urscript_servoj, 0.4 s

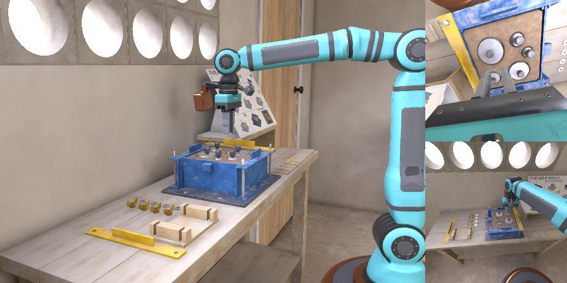R joints -6 -3 101 0 83 17, 619 60 177, 0 1 -100, 19 98 1, 24. Camera 304 1252 385, 29 -94 -20, -96 -30 -1
servoj([-0.1037, -0.0601, 1.7600, 0.0079, 1.4413, 0.2935])
rq_move(200)

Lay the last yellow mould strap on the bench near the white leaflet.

servoj([0.0415, -0.0893, 1.8225, 0.0004, 1.4097, 0.1493])
